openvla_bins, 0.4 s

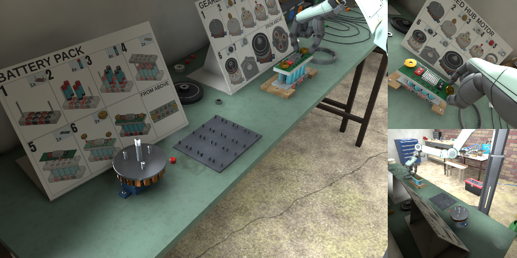R 365 -269 1264, 2 80 60, -77 -37 52, 15, tips 13 33 149, 28 81 150, 8 54 84, -14 50 75. Base. Camera 642, -1 -80 -60

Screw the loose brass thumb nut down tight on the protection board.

128 128 128 128 128 128 0 126 136 127 130 120 127 128 128 128 128 128 128 128 128 128
